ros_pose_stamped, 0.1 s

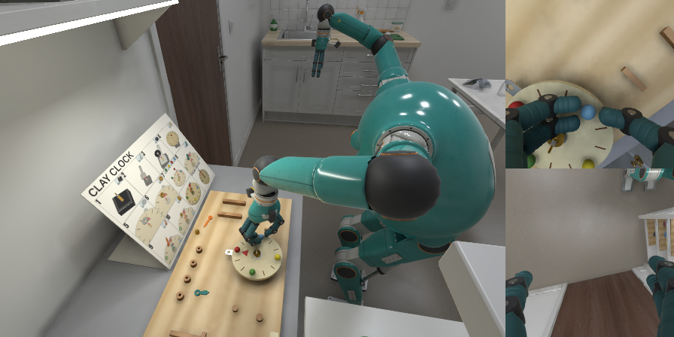R 386 -471 263, 0 0 -100, 0 100 0, 126, tips 0 -75 146, 12 74 147, -12 74 147. L 367 407 43, 5 7 -100, -64 -76 -9, 17, tips 0 18 129, 12 -17 130, -12 -17 131. Base. Camera 208 841 645, 30 -73 -61, -93 -36 -3
right_pose: {position: {x: 0.3864, y: -0.4709, z: 0.2628}, orientation: {x: 0.001, y: 1.000, z: 0.000, w: 0.000}}
right_gripper: {position: 0.1261}
right_thumb: {thumb_x: 0.0000, thumb_y: -0.0749, thumb_z: 0.1456}
right_index: {index_x: 0.0115, index_y: 0.0736, index_z: 0.1467}
right_middle: {middle_x: -0.0115, middle_y: 0.0736, middle_z: 0.1467}
left_pose: {position: {x: 0.3670, y: 0.4074, z: 0.0432}, orientation: {x: -0.939, y: 0.341, z: -0.012, w: 0.042}}
left_gripper: {position: 0.0174}
left_thumb: {thumb_x: 0.0000, thumb_y: 0.0177, thumb_z: 0.1291}
left_index: {index_x: 0.0115, index_y: -0.0165, index_z: 0.1304}
left_middle: {middle_x: -0.0115, middle_y: -0.0170, middle_z: 0.1312}
base: {forward: 0.0000, left: 0.0000, turn_left: 0.000}

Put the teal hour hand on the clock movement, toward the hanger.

right_pose: {position: {x: 0.3863, y: -0.4711, z: 0.2629}, orientation: {x: 0.001, y: 1.000, z: 0.000, w: 0.000}}
left_pose: {position: {x: 0.3721, y: 0.4177, z: 0.0650}, orientation: {x: -0.944, y: 0.328, z: -0.012, w: 0.041}}
left_gripper: {position: 0.0164}
left_thumb: {thumb_x: 0.0000, thumb_y: 0.0176, thumb_z: 0.1291}
left_index: {index_x: 0.0115, index_y: -0.0161, index_z: 0.1303}
left_middle: {middle_x: -0.0115, middle_y: -0.0160, middle_z: 0.1302}
base: {forward: -0.0001, left: 0.0000, turn_left: 0.000}
